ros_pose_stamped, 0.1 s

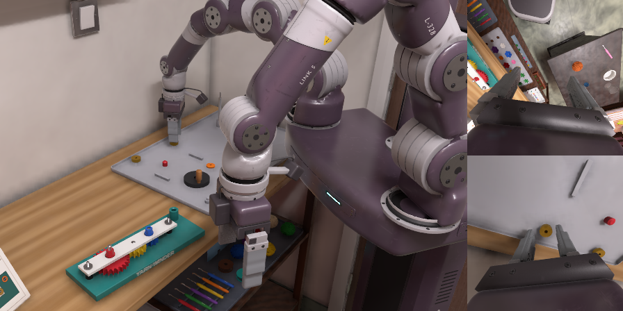R 267 -632 39, 0 1 -100, 43 90 0, 43. L 378 168 233, 0 0 -100, 0 100 0, 94. Base. Camera 623 717 743, -33 -81 -48, -93 36 5
right_pose: {position: {x: 0.2666, y: -0.6324, z: 0.0395}, orientation: {x: -0.218, y: -0.976, z: -0.002, w: 0.003}}
right_gripper: {position: 0.0428}
left_pose: {position: {x: 0.3783, y: 0.1679, z: 0.2328}, orientation: {x: 0.000, y: -1.000, z: -0.001, w: 0.001}}
left_gripper: {position: 0.0940}
base: {forward: 0.0000, left: 0.0000, turn_left: 0.000}

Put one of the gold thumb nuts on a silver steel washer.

right_pose: {position: {x: 0.2676, y: -0.6322, z: 0.0322}, orientation: {x: -0.218, y: -0.976, z: -0.002, w: 0.003}}
left_pose: {position: {x: 0.3783, y: 0.1680, z: 0.2328}, orientation: {x: 0.000, y: -1.000, z: 0.000, w: 0.001}}
